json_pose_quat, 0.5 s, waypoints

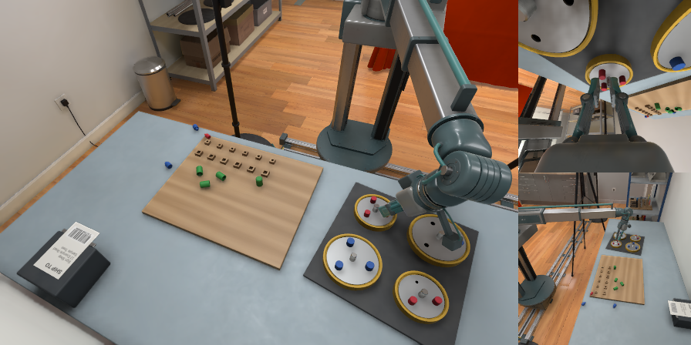R 920 175 63, -27 -33 -91, 77 -64 0, 17. Base. Camera 1369 97 633, -58 -32 -75, -41 91 -7
{"arm": {"position": [0.920, 0.175, 0.063], "rotation": [0.092, 0.884, 0.415, -0.195], "gripper": 0.017}, "base": [0.000, 0.000, 0.000]}

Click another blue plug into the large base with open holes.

{"arm": {"position": [0.934, -0.011, 0.077], "rotation": [0.102, 0.862, 0.459, -0.190], "gripper": 0.025}}
